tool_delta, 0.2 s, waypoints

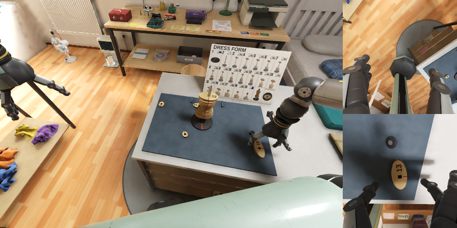R 422 620 304, 0 99 -11, 100 0 -7, 94, tips 0 -57 145, 23 102 130, 0 55 147, -23 100 131. L -426 347 324, -1 100 1, 82 0 57, 126, tips 0 76 145, 23 -74 147, 0 -74 147, -23 -74 147. Base. Camera 678, 0 79 61, 100 0 0

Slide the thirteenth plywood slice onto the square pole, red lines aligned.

R501499508500501500491t500505500i500500500m500496500r500503497 L500500500500500501500 B500500500
